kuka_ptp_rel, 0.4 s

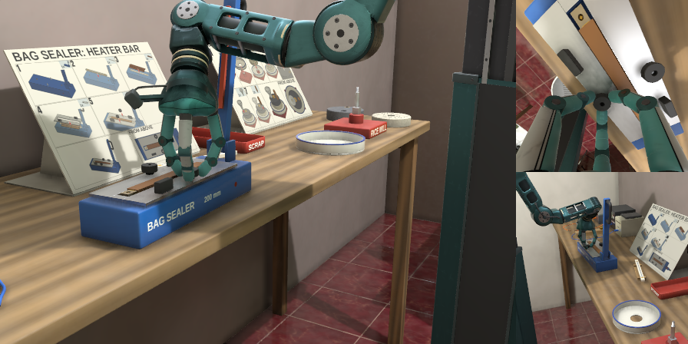R joints 50 16 84 40 -111 80, 370 -238 84, 1 0 -100, -47 -88 -1, 24, tips 0 -21 152, 18 10 152, -17 10 152. Torso joints 807. Base. Camera 676 641 326, -42 -87 -26, -90 44 0

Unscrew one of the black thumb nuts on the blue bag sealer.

PTP_REL {A1 -0.30, A2 -8.45, A3 11.58, A4 -4.02, A5 23.92, A6 34.38}
GRIP(30.8)
SET_thumb({thumb_x 0.0, thumb_y -3.8, thumb_z 0.3})
SET_index({index_x 4.3, index_y 2.5, index_z 0.5})
SET_middle({middle_x -4.2, middle_y 2.5, middle_z 0.6})
